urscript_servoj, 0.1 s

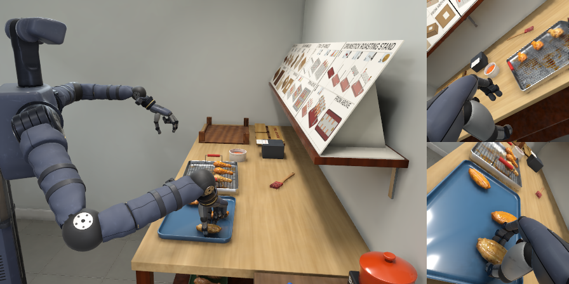R joints 19 53 -13 94 78 -71 -38, 517 -353 921, 0 0 -100, 66 75 0, 38, tips 15 19 125, 24 72 126, 6 71 126, -10 40 66, -21 39 60. L joints 91 72 -92 101 86 -44 5, 584 335 1069, 13 -6 -99, -90 41 -14, 55, tips 15 -12 125, 24 -81 125, 6 -82 125, -10 -40 66, -21 -39 60. Torso joints 750. Base. Camera 144 -1225 1471, 39 88 -28, 92 -40 1
servoj([0.3388, 0.9306, -0.2322, 1.6475, 1.3674, -1.2453, -0.6669]) # right
rq_move(154) # right
set_thumb([0.015, 0.019, 0.125]) # right
set_index([0.024, 0.072, 0.126]) # right
set_middle([0.006, 0.071, 0.126]) # right
set_ring([-0.010, 0.040, 0.066]) # right
set_little([-0.021, 0.039, 0.060]) # right
servoj([1.5835, 1.2643, -1.5985, 1.7616, 1.5049, -0.7664, 0.0954]) # left
rq_move(109) # left
set_thumb([0.015, -0.012, 0.125]) # left
set_index([0.024, -0.081, 0.125]) # left
set_middle([0.006, -0.082, 0.125]) # left
set_ring([-0.010, -0.040, 0.066]) # left
set_little([-0.021, -0.039, 0.060]) # left
set_torso([0.750])
set_base([0.000, 0.000, 0.0000])

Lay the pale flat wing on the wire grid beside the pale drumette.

rq_move(195) # right
set_thumb([0.015, 0.025, 0.123]) # right
set_index([0.024, 0.071, 0.125]) # right
set_ring([-0.010, 0.040, 0.064]) # right
set_little([-0.021, 0.039, 0.058]) # right
rq_move(110) # left
set_index([0.024, -0.082, 0.125]) # left
set_ring([-0.010, -0.040, 0.065]) # left
set_base([0.000, 0.000, -0.0004])
